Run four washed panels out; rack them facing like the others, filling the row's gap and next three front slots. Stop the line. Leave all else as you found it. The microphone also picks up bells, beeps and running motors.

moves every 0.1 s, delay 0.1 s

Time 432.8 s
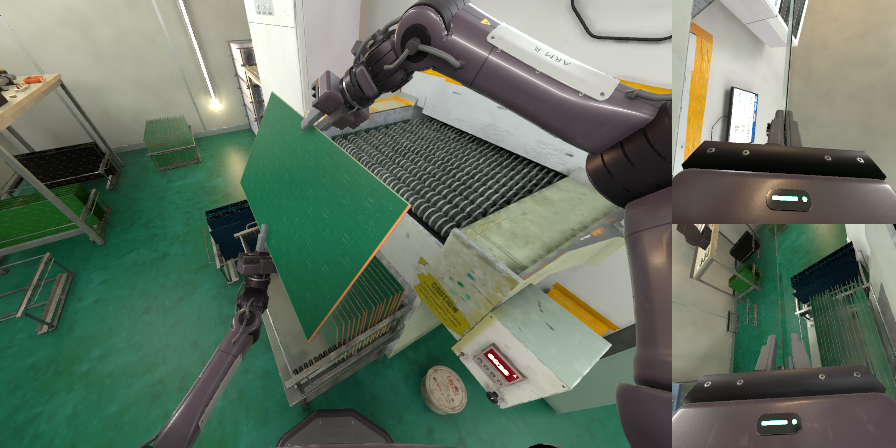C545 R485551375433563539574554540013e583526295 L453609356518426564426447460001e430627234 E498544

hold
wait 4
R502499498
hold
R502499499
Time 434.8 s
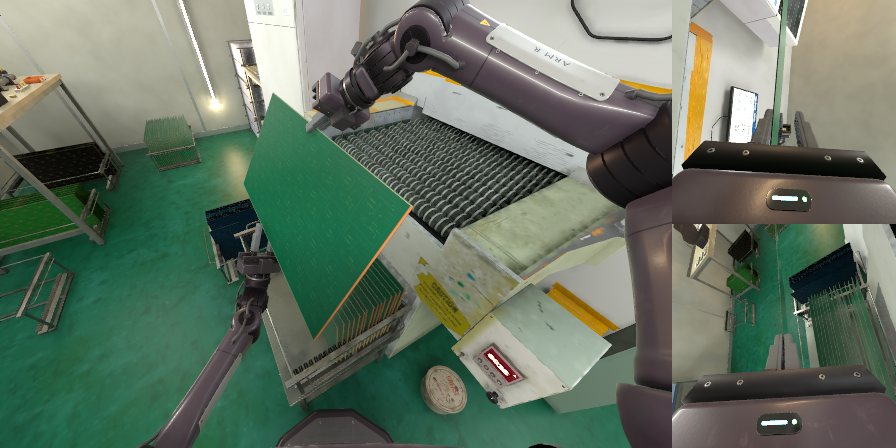C545 R485552375433563539575553541002e583526295 L453609356519425564426447459030e430627234 E498544

L481522488
R498496499501500500500 L472522483497500504500
R495494500503500496500 L465514480495500509500
R491493503505500492500 L461505479494500512500
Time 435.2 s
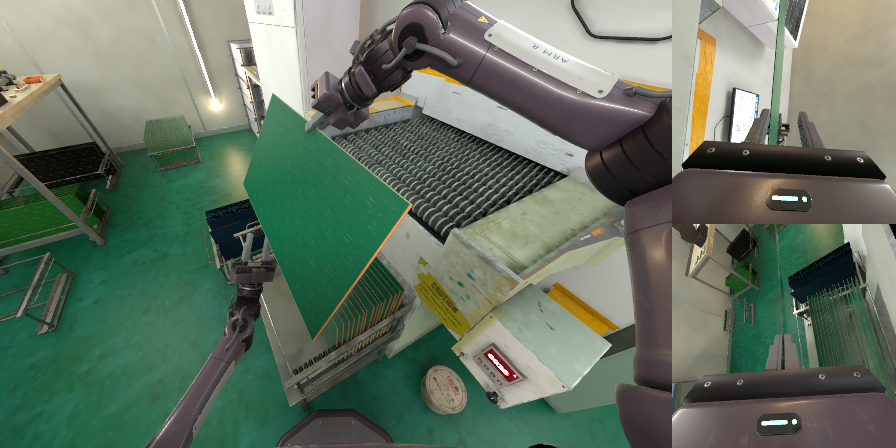C545 R484552375434564539575552541002e581525295 L445616351521427566427444461041e427626230 E498544

R485494502507500489500 L464497480493500514500
R478499498507500488500 L468493481493500514500
R473505495507499487500 L471493483493500513500
R469514491507499487500 L477494487494500511500
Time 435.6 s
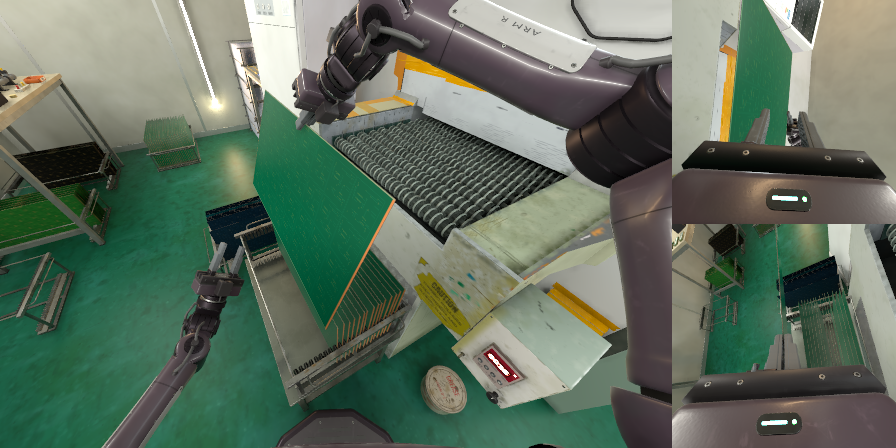C545 R480551377444570545582537544002e570519295 L431617344532438572439429467040e409619218 E498544

R466520489508499488500 L485496490496500508500
R469528488507498488500 L493497494
R474533489506498490500
R482539490504499493500
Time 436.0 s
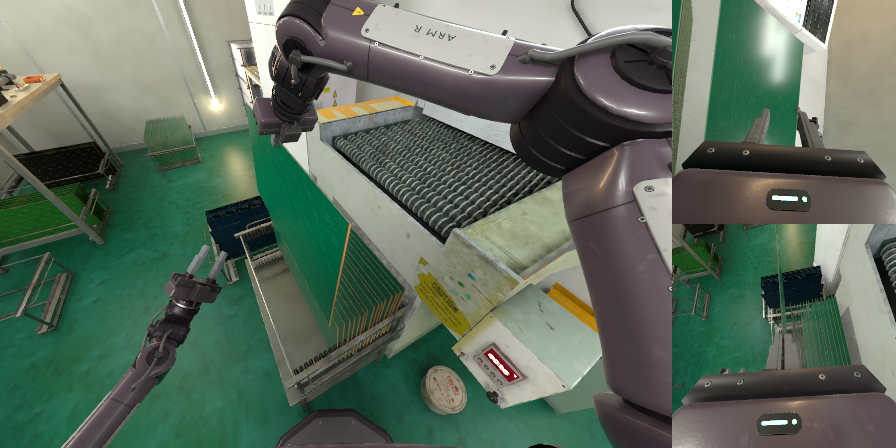C545 R464561373461574555587510549002e554516296 L422615339541450576450418473040e400612212 E498544

R489543492503499495500
R497545495e493517507
R502546496500500500500e500519508
R505544496500500500500e502520509
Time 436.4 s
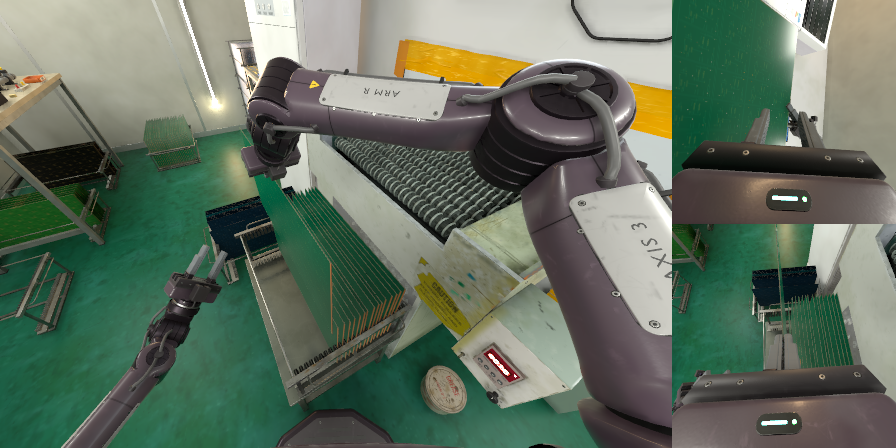C545 R457580371466573559587500550002e548522298 L422615339540449576449418473040e400612212 E498544

R506542496e501520508
R505534497500499500500e500517506
R503525497
R502511497
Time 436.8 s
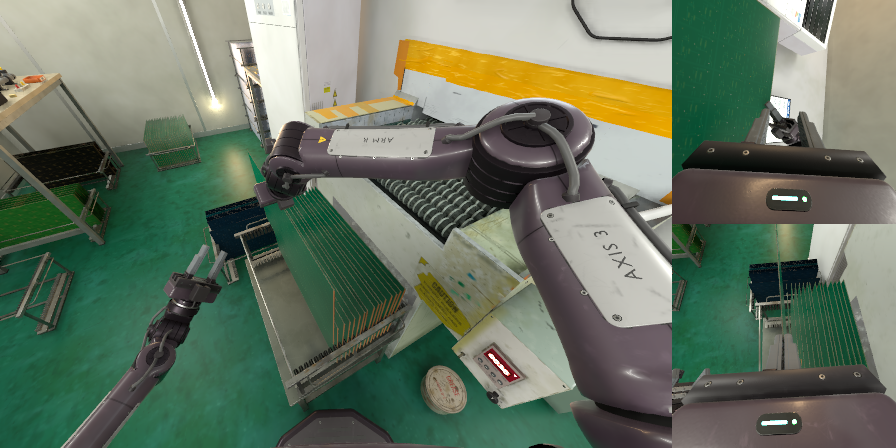C545 R459599370466572560586500550002e550530301 L422614339540450576449418473040e400612212 E498544

R502501497
hold
hold
hold
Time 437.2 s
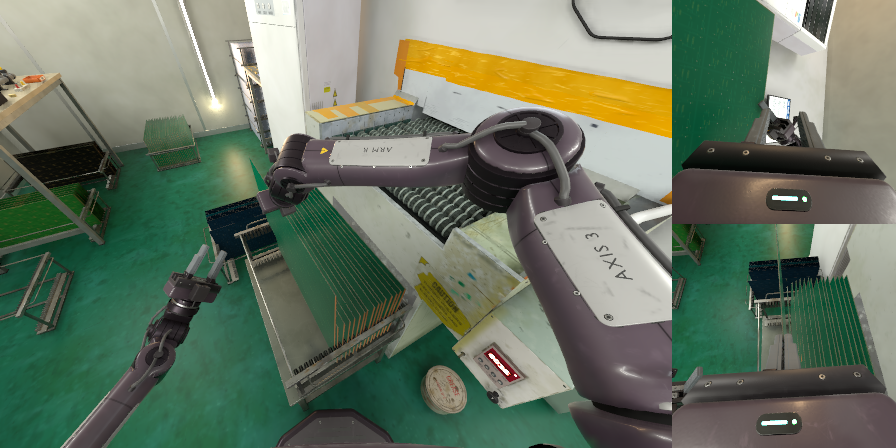C545 R459603370466573559586500550002e550532302 L422614339540449576449418473040e400612212 E498544

hold
L502499499
hold
L502499499
hold
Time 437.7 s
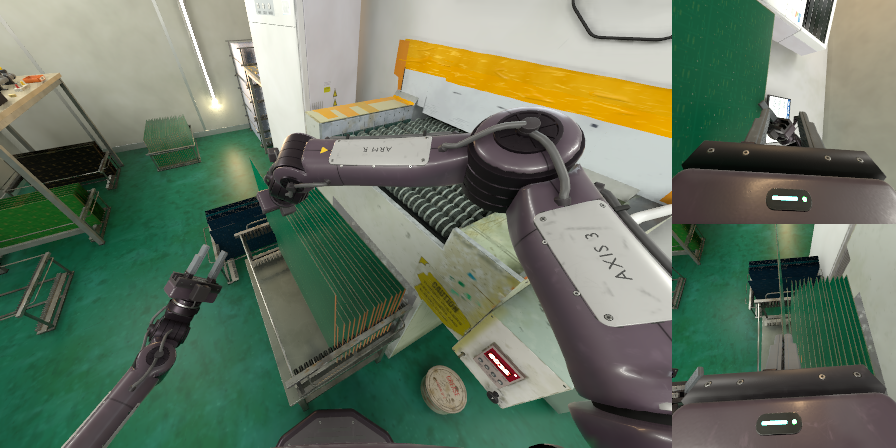C545 R459603370466573559586500550002e550532302 L422614339540449576449418473040e400612212 E498544

hold
R501507499501501501500 L501499498
R500516500
R502516497
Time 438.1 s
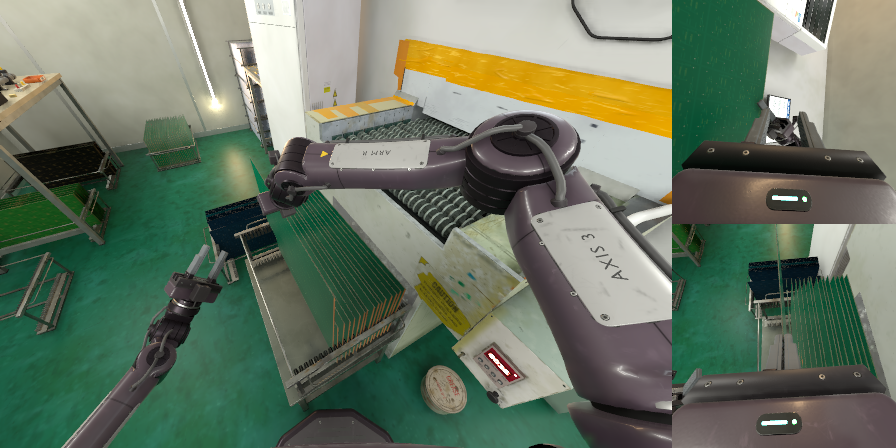C545 R459606370466572560587500550002e550533302 L423614339540449576449418473040e400612212 E498544

R504509494
R504509494
R503513497
R500518500499500499500
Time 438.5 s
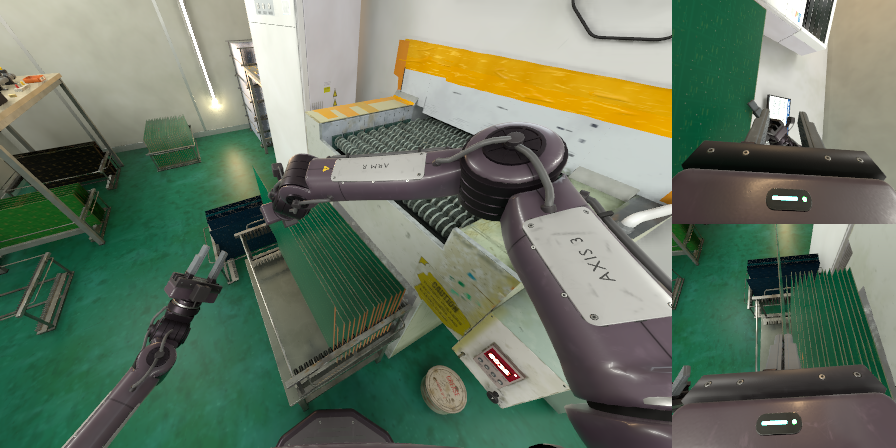C545 R459611369465572560587500550002e551536303 L423614339540449576449418473040e400612212 E498544

R499521503
R498523504498500499500
R499525504
R498526502
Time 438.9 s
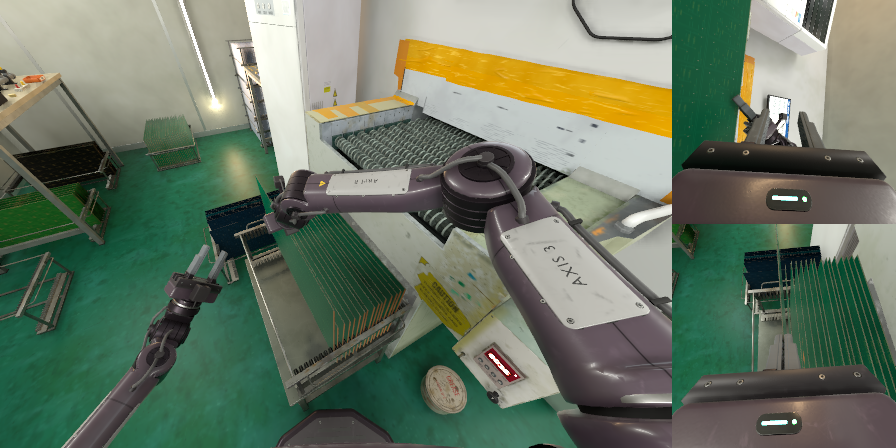C545 R458623371467574559587500550002e548542304 L423614339540450576449418473040e400612212 E498544

R499527501499500500500
R500529499
R500529498
R500528498e489517498
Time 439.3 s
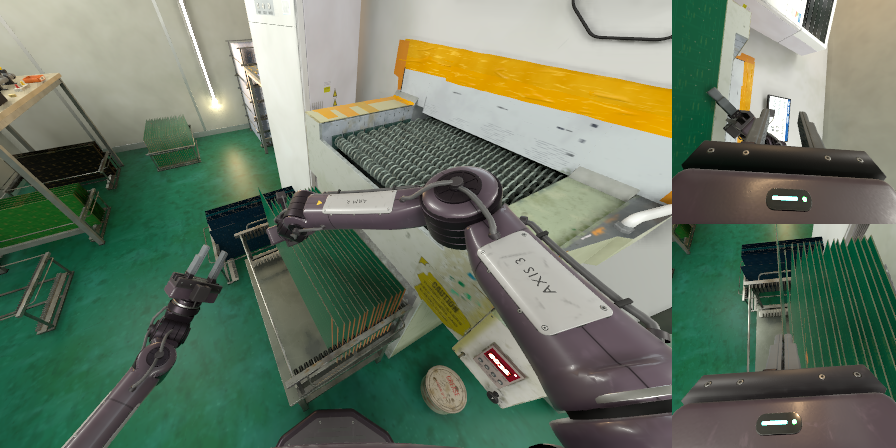C545 R457637372467574558587500550002e544550304 L423614339540450576449418473040e400612212 E498544

R500525498
R501523497
R501520497
R501517498
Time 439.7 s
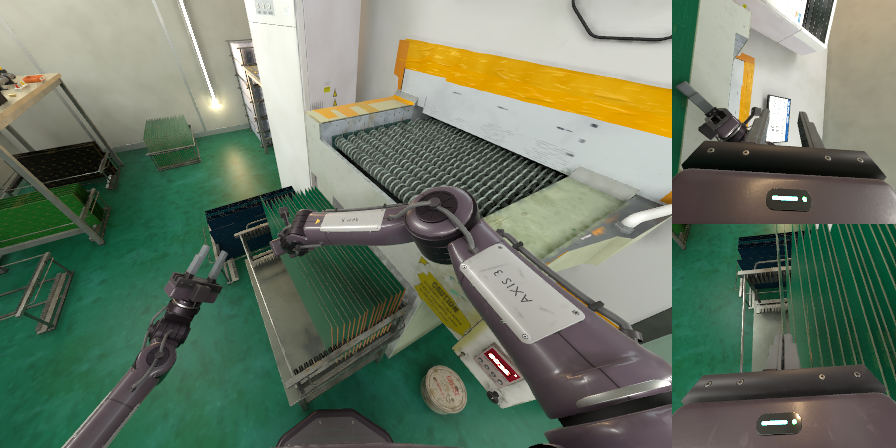C545 R457649372467574558587500550002e540558303 L423614339540450576449418473040e400612212 E498544

R501514498e498518497
R501509498e499516498
R501504498
R501500498
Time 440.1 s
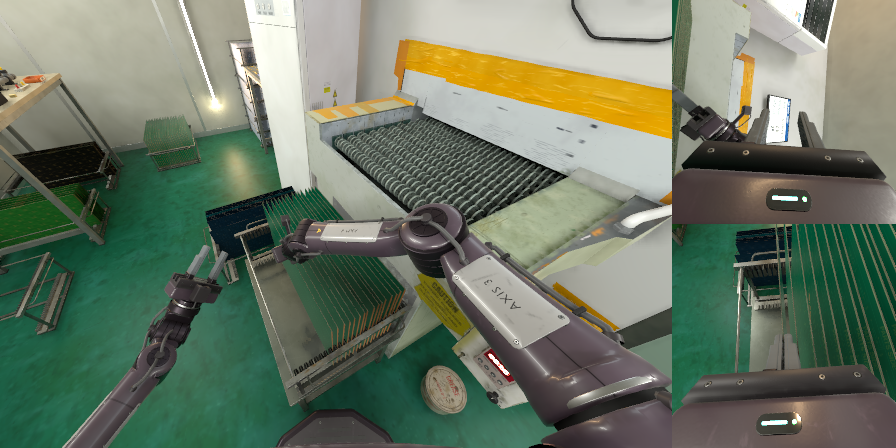C545 R457656372467574558587500550002e539565302 L423615339540449576449418473040e400612212 E498544

hold
hold
R501497499
hold
hold
hold
R501497498
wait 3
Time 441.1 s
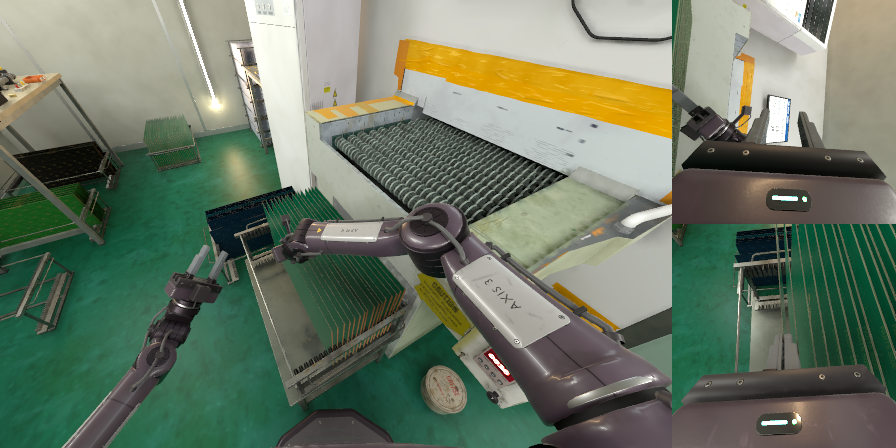C545 R457655372467574558587500550002e540565302 L423615339540449576449418473040e400612212 E498544

R501499499500500500510
R501499499500500500507
hold
hold
hold
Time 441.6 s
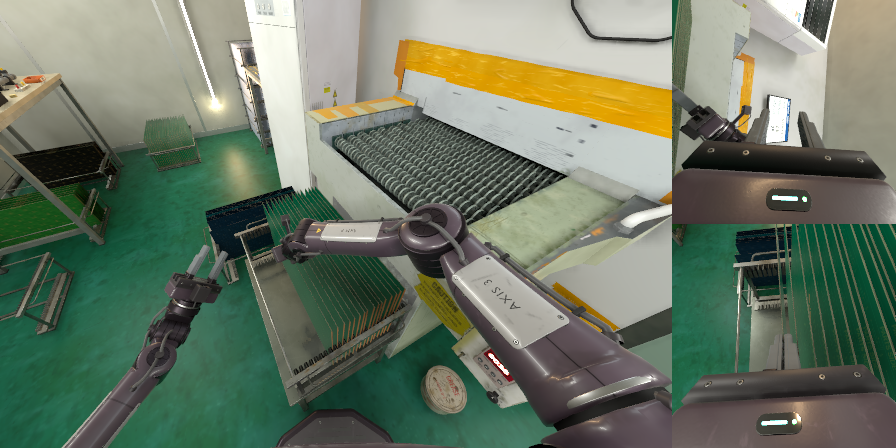C545 R457656372467574558587500550002e539565302 L423615339540449576449418473040e400612212 E498544

hold
R501499499
hold
R501496499
R501485499
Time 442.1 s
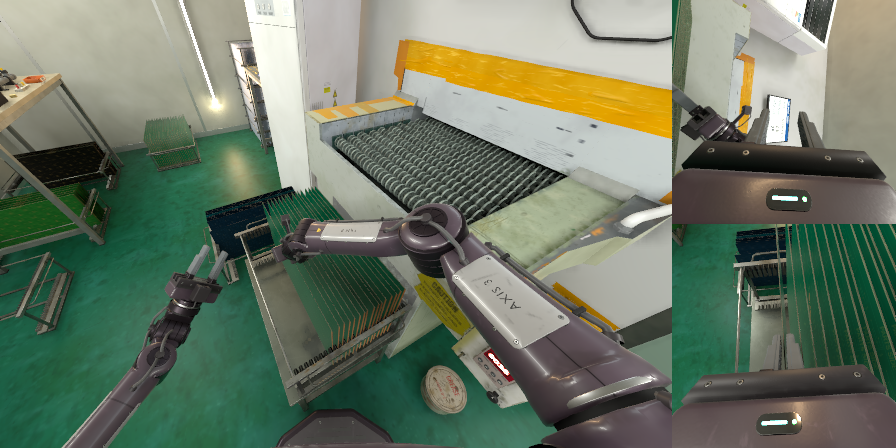C545 R457655372467575558587500550007e539565303 L423615339540449576449418473040e400612212 E498544

R501472498 L501499499500500501540
R502460497 L501499499500500501540
R503453495 L501499499500500500540
R505451490 L501499499500500500540
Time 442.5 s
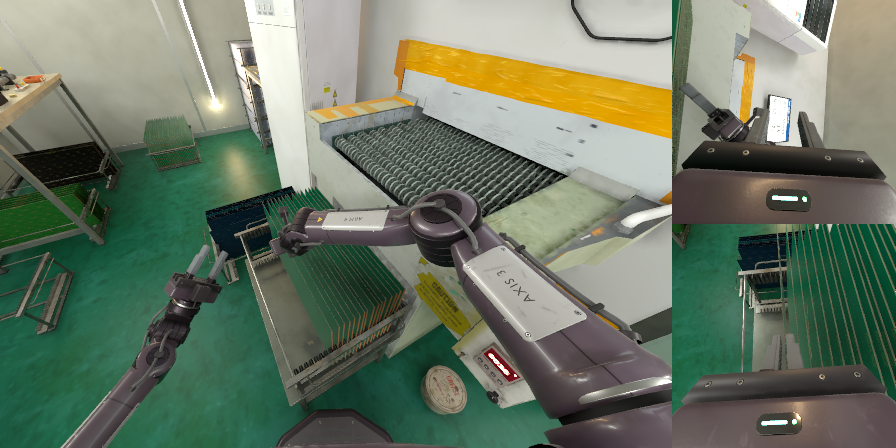C545 R457644372467574558587500550007e543558304 L423615339541450576450418473041e400612212 E498544

R507452483500500500540 L501498499500500500540
R511456475500500500540 L501498499500500500540
R514460469499500500540e521471498
R515465465499500500540e520474497
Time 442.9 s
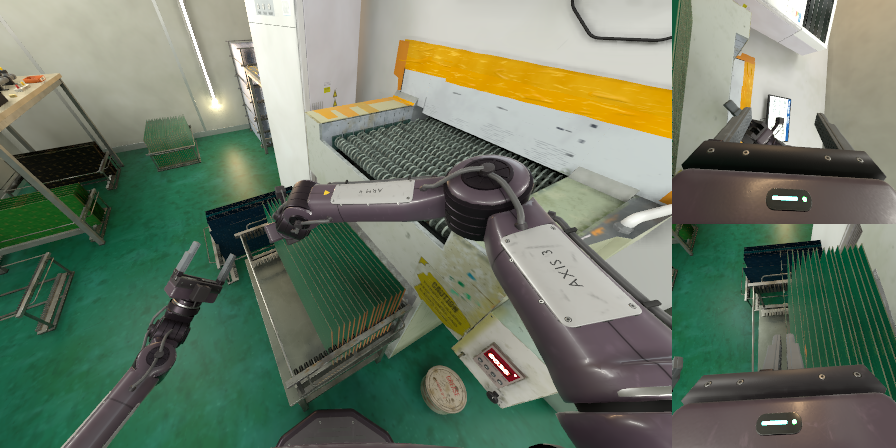C545 R460624365467574558587500550007e552545305 L423615339541450576450418473099e400612212 E498544

R516468463500500500540
R516468462500501500540
R516469462500501499540
R516470463499500499540
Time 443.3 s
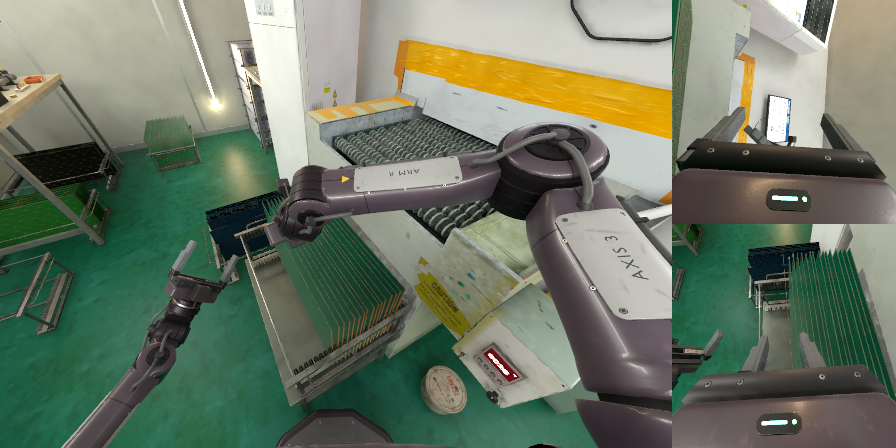C545 R467609349467574558587500549047e561535303 L423615339541450576450418473110e400612212 E498544

R515473466499500500540
R512479474500500500539
R508485482
R504493491
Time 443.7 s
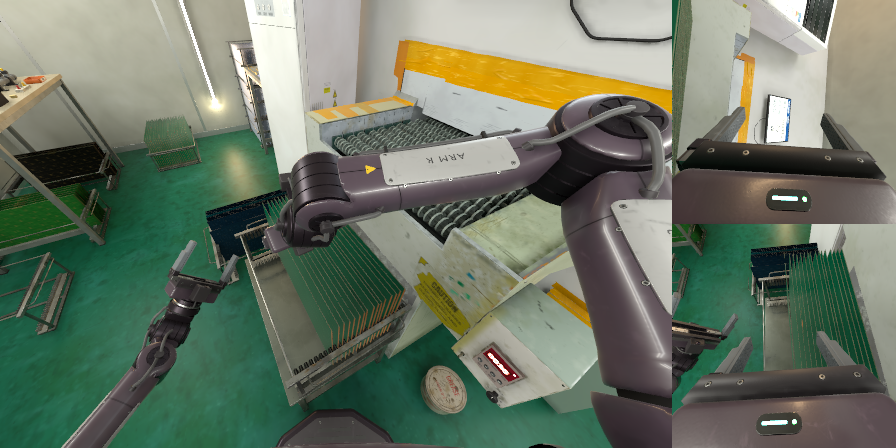C545 R473597336467574558587500550100e567528301 L422615340541450576450418473110e400612213 E498544

hold
R501500499
hold
hold
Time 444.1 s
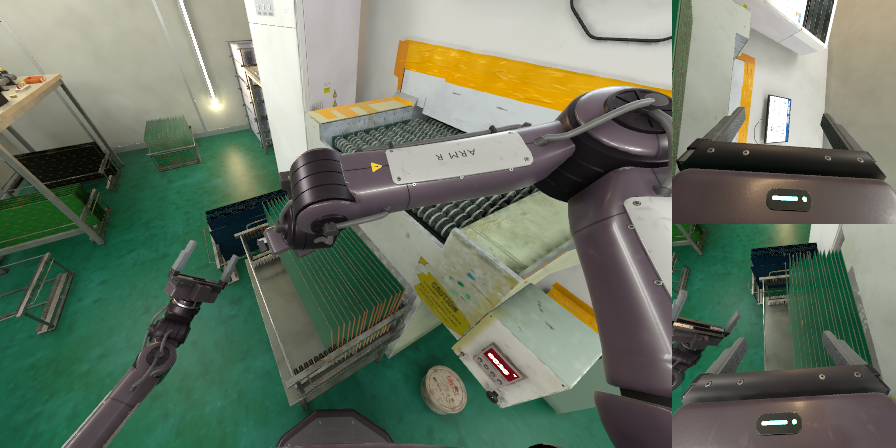C545 R473596333467574558587500550110e568526300 L423615340541450576450418473110e400612212 E498544

hold
hold
hold
hold
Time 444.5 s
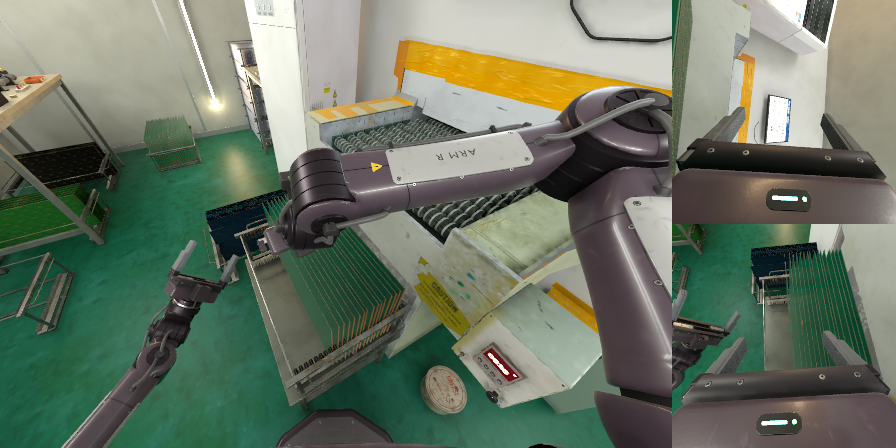C545 R473596333467574558587500550110e568526300 L423615340541450576450418473110e400612212 E498544

hold
hold
hold
hold
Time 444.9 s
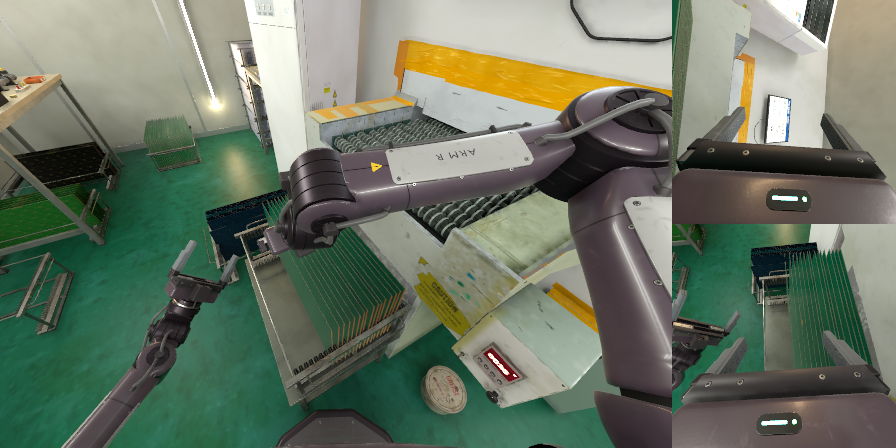C545 R473596333467574558587500550110e568526300 L423615340541450576450418473110e400612212 E498544

done
